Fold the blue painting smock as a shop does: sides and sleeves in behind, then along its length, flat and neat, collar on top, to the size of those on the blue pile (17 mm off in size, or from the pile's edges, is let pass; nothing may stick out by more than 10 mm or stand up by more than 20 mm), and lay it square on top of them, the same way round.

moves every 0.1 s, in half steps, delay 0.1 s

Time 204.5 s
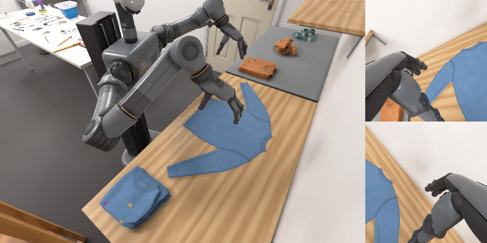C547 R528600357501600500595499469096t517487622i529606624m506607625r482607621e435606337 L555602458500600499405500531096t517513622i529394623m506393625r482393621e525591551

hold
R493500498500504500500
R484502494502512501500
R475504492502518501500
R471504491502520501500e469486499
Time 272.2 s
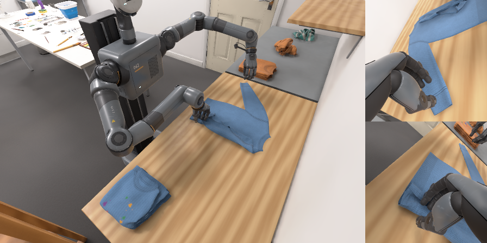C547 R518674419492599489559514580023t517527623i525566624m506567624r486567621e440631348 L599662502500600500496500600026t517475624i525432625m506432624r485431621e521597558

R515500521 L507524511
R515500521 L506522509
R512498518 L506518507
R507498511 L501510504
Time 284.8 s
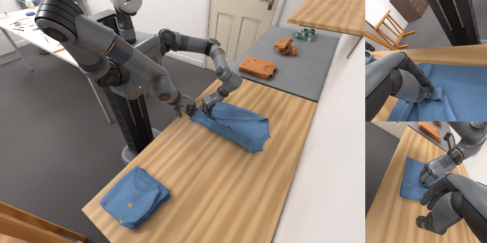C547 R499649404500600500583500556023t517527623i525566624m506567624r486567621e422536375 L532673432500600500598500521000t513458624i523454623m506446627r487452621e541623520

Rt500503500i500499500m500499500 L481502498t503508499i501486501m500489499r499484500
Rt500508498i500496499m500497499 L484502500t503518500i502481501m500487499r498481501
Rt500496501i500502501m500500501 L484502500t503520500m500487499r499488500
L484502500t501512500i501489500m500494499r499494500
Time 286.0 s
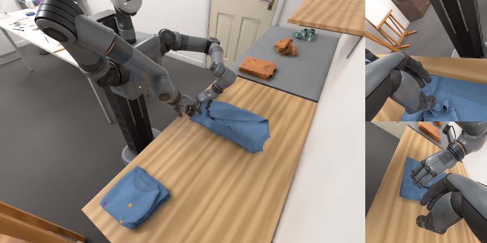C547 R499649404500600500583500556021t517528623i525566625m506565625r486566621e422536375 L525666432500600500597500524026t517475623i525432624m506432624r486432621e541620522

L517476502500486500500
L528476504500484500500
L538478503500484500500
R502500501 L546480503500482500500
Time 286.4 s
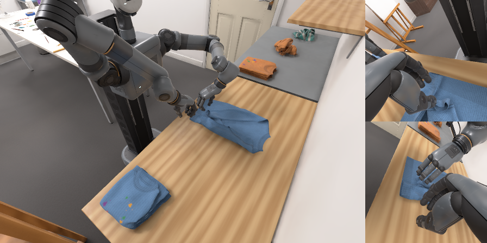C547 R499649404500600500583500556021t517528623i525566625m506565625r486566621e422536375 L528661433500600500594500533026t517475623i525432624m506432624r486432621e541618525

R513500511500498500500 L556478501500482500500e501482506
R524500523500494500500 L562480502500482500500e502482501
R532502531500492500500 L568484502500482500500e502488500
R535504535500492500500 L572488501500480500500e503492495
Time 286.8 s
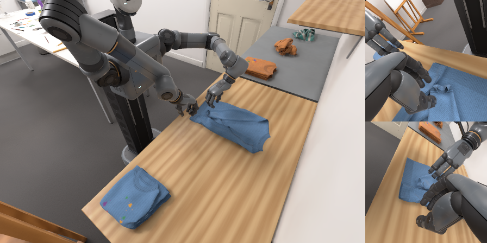C547 R502648406500600500582500557021t517528623i525566625m506565625r486566621e425536376 L540656433500600500589500546026t517475623i525432624m506432624r486432621e541615526

R538504538502492500500 L571488497500480500500
R539504542502492500500 L569490496500480500500
R539506544500490500500 L565496495500482500500
R542508546500490498500e547514509 L558500494500482500500
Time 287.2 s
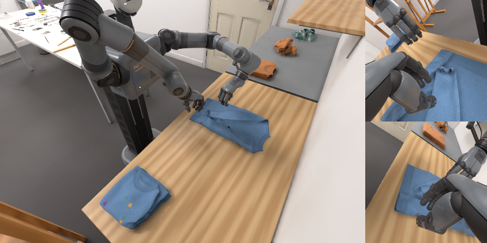C547 R511650416499600500578500563021t517528623i525566625m506565625r486566621e439538379 L558654433499600500580501561026t517475623i525432624m506432624r486432621e542614523

R543508549501490498500 L556502495498482500500
R541508552502490500500 L556504493496484501500
R541510552500488500500 L553506491496486501500
R542512554500488500500 L554508493498484500500
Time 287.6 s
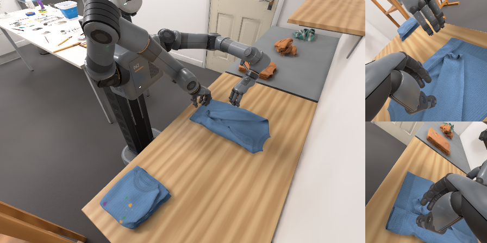C547 R519651426500600500573500568021t517528623i525566625m506565625r486566621e447541381 L569654432498600498572503569026t517475623i525432624m506432624r486432621e542614520

R540512554500490500500 L554512493498484500500
R538514555498490500500 L551514492498486500500
R535518553498488500500 L549514490496486501500
R535522553498488500500 L550516492496486501500e504500472
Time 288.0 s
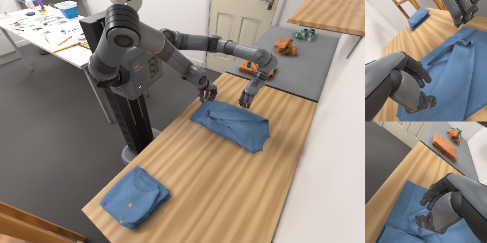C547 R528654438499600499567502574021t517528623i525566625m506565625r486566621e458546386 L581657430497600496564505577026t517475623i525432624m506432624r486432621e543616515

R535524551498488500500 L549518490498486500500e503494470
R533524552498490500500 L547518489498486500500
R528524549498490500500 L543518492498486500500
R525524545498490500500 L541520492498488500500
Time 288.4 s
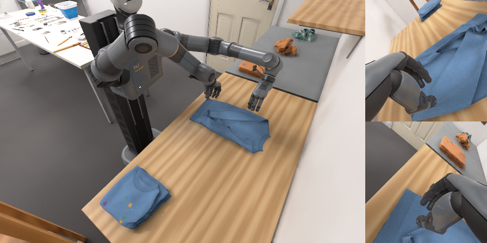C547 R536659449498600496560504580021t517528623i525566625m506565625r486566621e469554392 L592660428496600494555508583026t517475623i525432624m506432624r486432621e544615508

R525524543498492500500 L537520491498490500500
R522524540498492500500 L535520490498490500500
R519522535500492502500 L533518490498490500500
R516518531500494500500 L527516492498492500500
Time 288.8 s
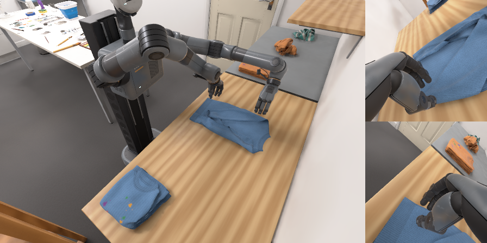C547 R542665460496600494553507584021t517528623i525566625m506565625r486566621e478565396 L601665426495600491546510588026t517475623i525432624m506432624r486432621e544615495

R508510517 L515510494
R501502506
hold
hold
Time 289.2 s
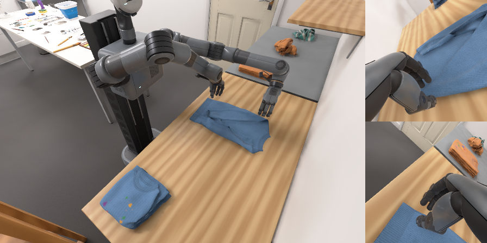C547 R544667463497600494552507585021t517528623i525566625m506565625r486566621e479566398 L604667425495599491544511589026t517475623i525432624m506432624r486432621e543615491

hold
hold
hold
R500498498
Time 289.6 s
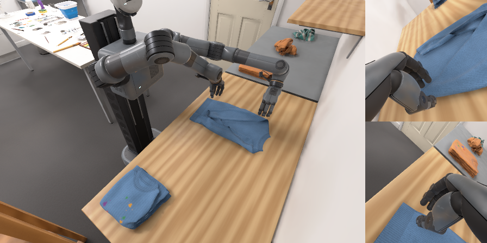C547 R544667463497600494552507585021t517528624i525566625m506565625r486566621e479566398 L604667425495599491544510589026t517475623i525432624m506432624r486432621e543615491

hold
hold
hold
R500506502500498500500 L498504499
R500510502 L497508495
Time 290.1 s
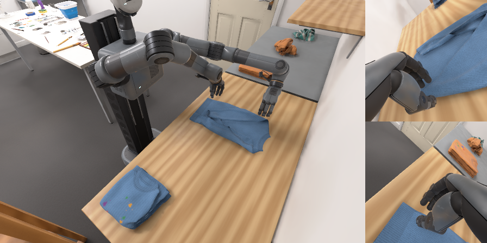C547 R544667463497600494552507585021t517528623i525566625m506565625r486566621e479566398 L604667425495599491544510589026t517475623i525432624m506432624r486432621e543615491

R500514502500498500500 L496512493
R500516502500496500500 L494514493
R499518504500496500500 L495516495
R499518504500496500500 L497516495
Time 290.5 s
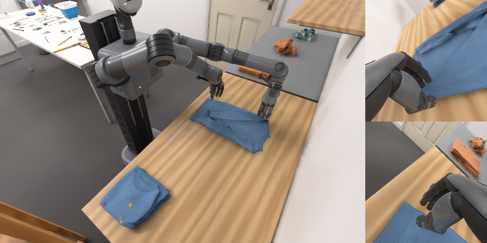C547 R544671463497600494550507587021t517528624i525566625m506565625r486566621e481570398 L603670424495599491544510589026t517475623i525432624m506432624r486432621e543616490

R500518502500496500500 L497518495
R500518500500496500500 L497518497
R500516500 L498516499
R500516500 L498516500
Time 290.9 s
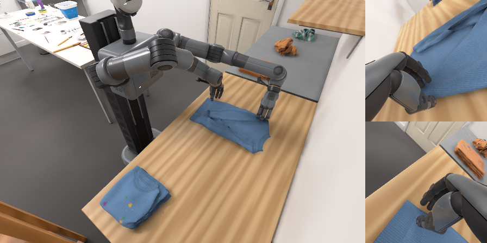C547 R544674464497600494547507588021t517528624i525566625m506565625r486566621e482573398 L603674423495599491544510589026t517475623i525432624m506432624r486432621e543617489

R498514500 L500514502
R498512500 L500510500
L500506498
hold
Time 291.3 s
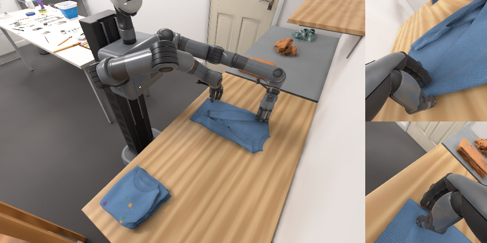C547 R544677464497600494547507588021t517528624i525565625m506565625r486566621e482575398 L603677423495599491544510589026t517475623i525432624m506432624r486432621e542618487

hold
hold
R499504496t500503500i500497500m500497500r500498500 L500504498t500497500i500502500m500503500r500504500
R498504492t500505500i500495500m500494500r500496500 L497504495t500495500i500504500m500505500r501506500
R496504493 L496504493
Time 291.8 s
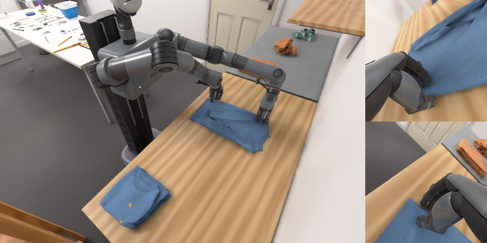C547 R544677464497600494547507588020t517528624i525565625m506565625r486566621e482575398 L603677423496599491544510589026t517475623i525432624m506433624r486432621e542618487

R496504493t500504500i499494500m500494500r500496500 L496504493t500496500i500504500m500505500r501506500
R496504493t500504500i499494500m500494500r500496500e499494504 L496504493t500496500i500504500m500505500r501506500
R496504491t500504500i499494500m500494500r500496500 L497504495t500496500i500504500m500505500r501506499
R496504493t500504500i499493499m500494499r500496500 L496504493t500496500i500504500m500505500r501506499
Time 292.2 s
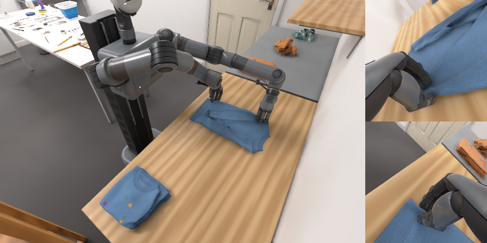C547 R543677463497600494547507588008t517534624i525558625m506557625r486561621e482574398 L602677421496599491544510589015t517470624i525438624m506439625r486440622e542619487

R496504493t500505500i499493499m500494499r500496500 L498504492t500495500i500504500m500505500r501506500
Rt500505500i499494500m500494500r500496500 L498504492t500495500i500503500m500505500
Rt500505500i500495499m500495500r500496500 L497504495t500495500i500503501m500505500r500505500
Rt500507499r500496500 L497504495t500494500i500503501m500505500r500505500
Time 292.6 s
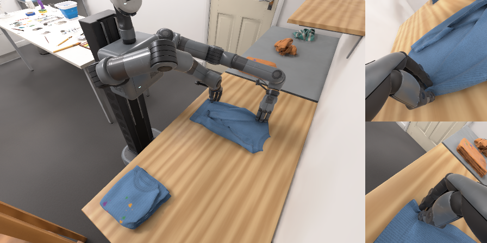C547 R543677462497600494547507588000t517537624i524552625m506551625r487556621e482573397 L601677420495599491544510589005t517466624i524443624m506445625r487447621e542619486

Rt501518494i499490496m500494497r501493500 L499504496t500494499i500504500m500505500
Rt504533486i499483492m500489494 Lt500492500i499506500m500505500
Rt507543477i498478488m500486492 Lt500497499i499506499
Rt507542477 Lm500501499
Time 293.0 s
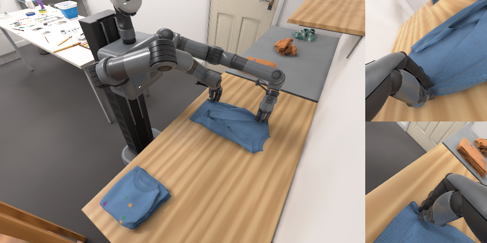C547 R543677462497600494547507588000t516537625i523547624m506549625r487549621e482573397 L601677419496599491544510589000t517464625i524447625m506449625r487452621e542619487

Rt507539478 L500506500t501479493i499510496m500507497
Lt504465486i499516493m500510495
Lt506455477i498523488m500513493
Lt506457477i498523488m500514492
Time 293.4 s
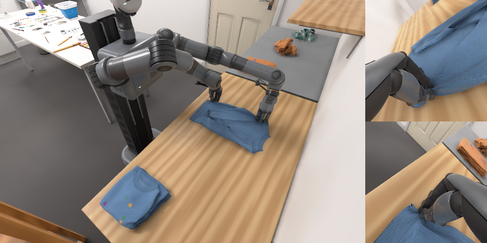C547 R543677462497600493547507588000t515541624i523545623m506550626r487548621e482573397 L601677419496599491544510589000t517463625i524449625m506450625r487452621e542619487

hold
L500504500
R500498500502502500500 L500498498502500500500
R498494499502504500500 L499490494506500499500
R495490495504506499500 L496484491507500496500
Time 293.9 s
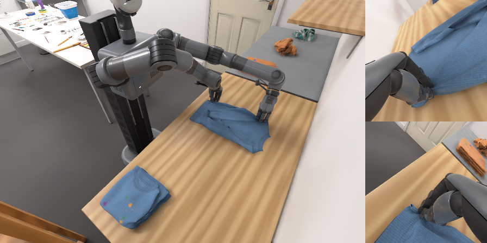C547 R543677462497600494548506588000t515541624i523546623m506550626r487548621e482573397 L601676419496600492544509589000t516462625i524448625m506450626r487452621e542619488

R492486494504508499500 L493478487507500496500
R490482492503508497500 L490478486505498497500
R487484491503508497500 L489478482505500497500
R489486488504508499500 L490482484
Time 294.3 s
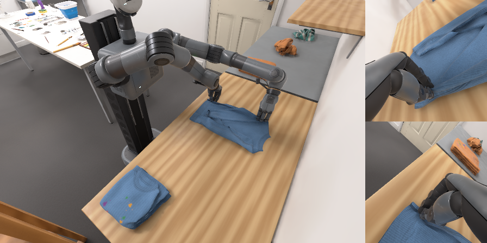C547 R541674460499600497553503585000t515541624i523546623m506550626r487548621e479567398 L599672416499600497544503590000t516462625i524448625m506450626r487452621e542618489

R491486488504506499500 L489484482504500499500
R490488486501506498500 L492488483e500486498
R491490488501504498500 L490490484501500498500
R493494496502502500500
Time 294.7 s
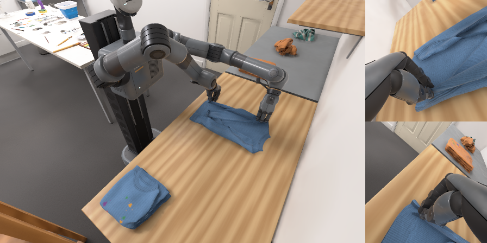C547 R538671457500600500557500582000t515541624i523546623m506550626r487548621e476561398 L597668412500600500544500590000t516462625i524448625m506450626r487452621e543615488

L500498498
hold
hold
L498500500
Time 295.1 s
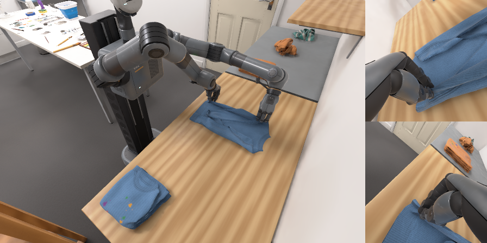C547 R538670457500600500558500582000t515541624i523546623m506550626r487548621e476561398 L597668411500600500544500590000t516462625i524448625m506450626r487452621e543615488

hold
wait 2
R498500500
hold
hold
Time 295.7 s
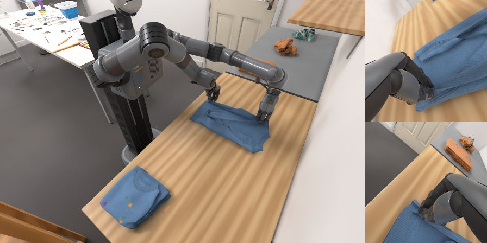C547 R538670457500600500558500582000t515541624i523546623m506550626r487548621e476561398 L597668412500600500544500590000t516462625i524448625m506450626r487452621e543615488

hold
R497502497 L496502493
R492502492500502500500 L490502484
R491502488 L487504480
R491504488500502500500 L485506479
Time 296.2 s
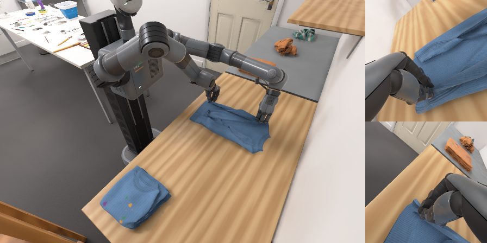C547 R537671456500600500558500581000t515541624i523546623m506550626r487548621e475560398 L596668410500600500544500590000t516462625i524448625m506450626r487452621e543615488

R489508488 L485510479
R489508490 L485512479
R491510490 L485514481
R491510490 L488514482
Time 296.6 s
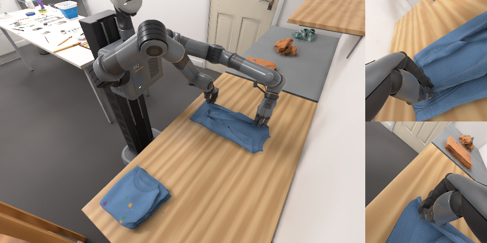C547 R535672454500600500559500581000t515541624i523546623m506550626r487548621e474559398 L592671405500600500544500590000t516462625i524448625m506450626r487452621e542617485

R494510491 L488516484
R496510493 L491514488
L494508493
hold
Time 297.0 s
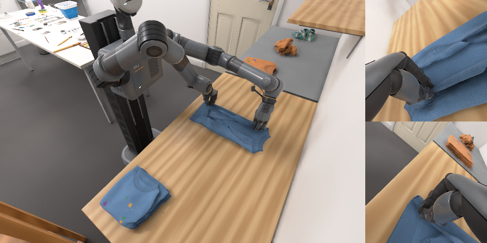C547 R534675452500600500559500581000t515541624i523546623m506550626r487548621e475560398 L590674402500600500544500590000t516462625i524448625m506450626r487452621e541619484

R498500500
hold
hold
hold
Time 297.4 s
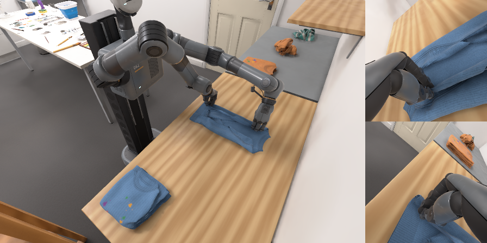C547 R534675452500600500559500581000t515541624i523546623m506550626r487548621e475559398 L590674402500600500544500590000t516462625i524448625m506450626r487452621e541619484

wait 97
R497500495 L500500498
R491502490 L499502496
R487502487 L497504497
R487502487 L497504497
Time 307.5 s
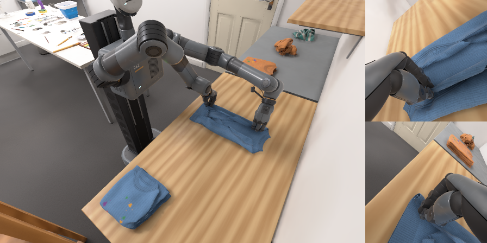C547 R532675450500600500559500581000t515541624i523546623m506550626r487548621e474559397 L590674401500600500544500590000t516462625i524448625m506450626r487452621e541619484

R489502488 L497502497
R489502490 L497502497
R492502494
hold
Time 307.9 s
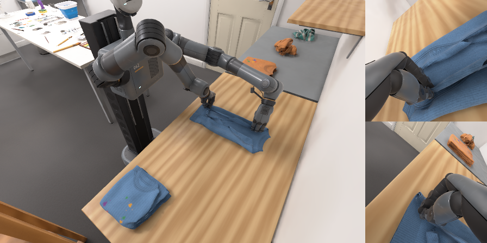C547 R530676448500600500559500581000t515541624i523546623m506550626r487548621e473558396 L589675401500600500544500590000t516462625i524448625m506450626r487452621e541619483

hold
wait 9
R497500497t507537480i499482490m500486492 L497500495t506460478i498522488m500514492
R494500491t505525488i499491495m500494495r500505501 L494500491t504472486i499513493m500506495r500495500
R493498489t503503497i501509501m500508499r499514501 L491500490t501494496i500497499m500493499r499487500
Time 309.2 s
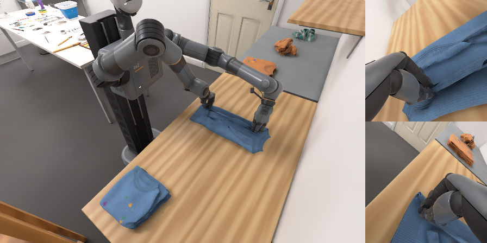C547 R530676447500600500559500581000t515541624i523546623m506550626r487548621e473558396 L589675400500600500544500590000t516461624i524448625m506449626r487452621e541619483

R494498491t502488500i502517501m500513500r499516500 L491498490t500509499i501488500m500485500r499484500
R492500492t502484500i501515501m500514499r499512500 L493498489t500512500i501487500m500486500
R494500491t501487502i501512501m500509500r499507500 L493498489t500514501i501489500r499493500
R494500491 L494500491t500507501i500496500m500497500
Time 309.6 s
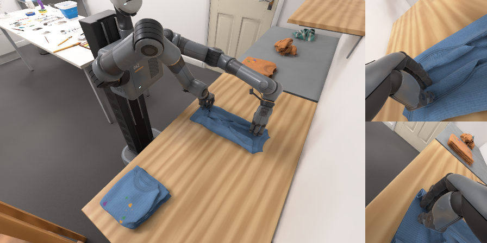C547 R528675445500600500559500581016t517531623i525562625m506564625r486564621e472557395 L587675398500600500544500590017t517469623i525436625m506435625r486436621e540619482

R494500491t500499500 L494500491t500501500m500500499
R494498491 L492498492i500501500
R494496491m500499500 L492496492m500501500
R496480493500502500500 L495482495
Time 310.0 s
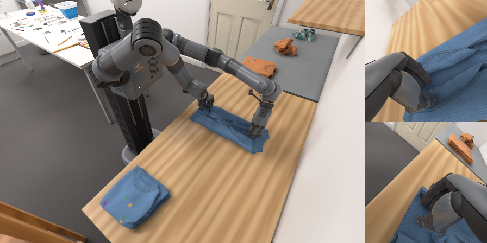C547 R527675443500600500559500581021t517528623i525566625m506566625r486566621e471556393 L585675396500600500544500590022t517472623i525434625m506434624r486434621e540619482

R498462492500504500500 L496466501
R498454492500506500500 L498458507
R497456488500508500500 L497462511
R498460482498512500500 L495470515
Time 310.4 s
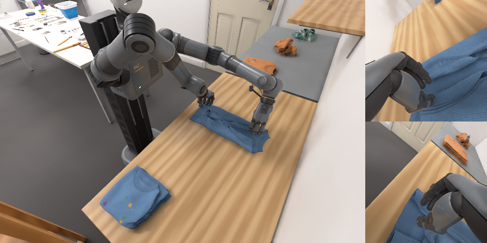C547 R526666441500600500562500578021t517528623i525566625m506565625r486566621e465551390 L584666397500600500544500590021t517472623i525434625m506435625r486434621e542617485

R498464476500516500500 L496480519500502500500e510490524
R501464469500518500500 L496484528e511488530
R500466459500518500500 L498484533500504500500e508494535
R500468451498518500500 L498486542
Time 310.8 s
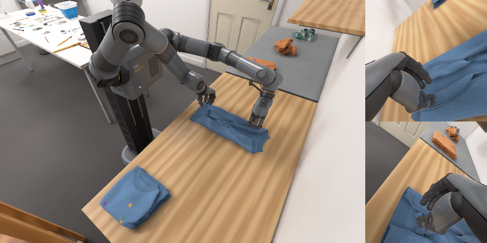C547 R526658434500600500572499569021t517528623i525566625m506565625r486566621e458544390 L584662402501600500546500589021t517472623i525434625m506435625r486434621e544615492

R502470442498518500500 L497486548500504502500
R505470435500518500500 L497488556
R506476429500518500500 L500490560500502500500
R504480423498518500500 L499494566
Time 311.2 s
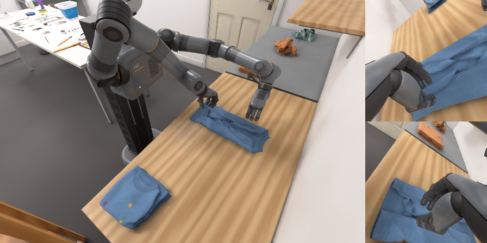C547 R527652422500600500580499560021t517528623i525566625m506565625r486566621e452541386 L583660413500600500547500588021t517472623i525434625m506435625r486434621e544615501

R506484422498518500500 L500494568500504502500
R506488422500516500500 L500496568
R505492425500514500500e475510465 L501496564e494490553
R506496429500512500500e481510472 L499498558502502500500
